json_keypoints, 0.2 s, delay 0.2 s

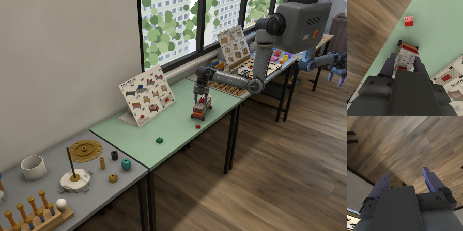R -56 -603 77, 0 0 -100, -97 26 0, 94. L 221 548 143, 1 0 -100, 74 67 0, 52. Base. Camera -995 1612 1080, 69 -48 -54, -57 -82 0
{"right": {"points": [-55.9, -603.0, 197.0, -0.7, -617.9, 77.1, -110.7, -588.2, 76.9]}, "left": {"points": [219.9, 548.2, 262.9, 247.1, 572.1, 143.0, 194.0, 524.0, 142.8]}, "base": [0.0, 0.0, 0.000]}

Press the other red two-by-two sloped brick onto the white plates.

{"right": {"points": [-55.8, -603.1, 197.0, -0.5, -618.0, 77.1, -110.6, -588.3, 76.9]}, "left": {"points": [166.9, 604.9, 206.4, 187.4, 634.7, 86.5, 147.0, 575.5, 86.3]}, "base": [0.0, 0.1, 0.000]}
